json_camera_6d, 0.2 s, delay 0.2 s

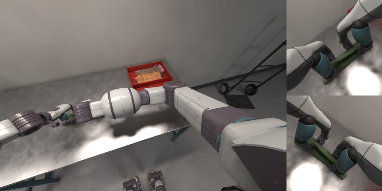R -348 125 691, -8 60 80, -42 -75 52, 33, tips 23 33 153, 30 84 154, 6 87 154. L -456 147 675, 8 57 81, 2 82 -58, 30, tips 22 -35 152, 29 -84 154, 6 -88 154. Base. Head -14 54. Camera 673, 0 -58 -81
{"right": {"position": [-0.348, 0.125, 0.691], "rotation": [-0.906, 0.294, -0.305, -0.417, -0.746, 0.518], "gripper": 0.033, "thumb": [0.023, 0.033, 0.153], "index": [0.030, 0.084, 0.154], "middle": [0.006, 0.087, 0.154]}, "left": {"position": [-0.456, 0.147, 0.675], "rotation": [0.997, -0.064, -0.048, 0.024, 0.816, -0.578], "gripper": 0.030, "thumb": [0.022, -0.035, 0.152], "index": [0.029, -0.084, 0.154], "middle": [0.006, -0.088, 0.154]}, "base": [0.000, 0.000, 0.000], "head": [-0.250, 0.951]}

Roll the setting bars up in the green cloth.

{"right": {"position": [-0.348, 0.125, 0.691], "rotation": [-0.906, 0.294, -0.305, -0.417, -0.746, 0.519], "gripper": 0.014, "thumb": [0.022, 0.037, 0.152], "index": [0.030, 0.081, 0.154], "middle": [0.006, 0.082, 0.154]}, "left": {"position": [-0.456, 0.148, 0.675], "rotation": [0.997, -0.064, -0.048, 0.024, 0.815, -0.578], "gripper": 0.023, "thumb": [0.021, -0.038, 0.152], "index": [0.029, -0.080, 0.154], "middle": [0.006, -0.084, 0.154]}, "base": [0.000, 0.000, 0.000], "head": [-0.248, 0.951]}
